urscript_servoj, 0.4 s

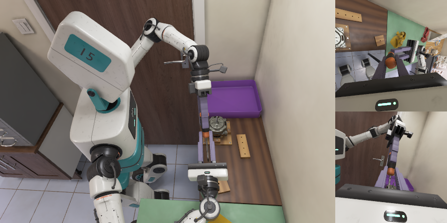R joints 41 75 -43 112 -7 49 -96, 426 -139 295, 15 98 9, 98 -16 8, 26. L joints 129 17 -106 85 -31 60 60, 427 -103 322, -5 -61 -79, 6 -80 60, 31. Torso joints 280. Base. Camera 347 -581 970, -6 66 -75, 99 -8 -15
servoj([0.7072, 1.3060, -0.7544, 1.9628, -0.1190, 0.8513, -1.6671]) # right
rq_move(203) # right
servoj([2.2483, 0.2936, -1.8451, 1.4769, -0.5477, 1.0471, 1.0471]) # left
rq_move(193) # left
set_torso([0.280])
set_base([0.000, 0.000, 0.0000])

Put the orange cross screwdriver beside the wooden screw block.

servoj([0.7069, 1.3063, -0.7541, 1.9626, -0.1183, 0.8526, -1.6677]) # right
rq_move(255) # right
rq_move(136) # left
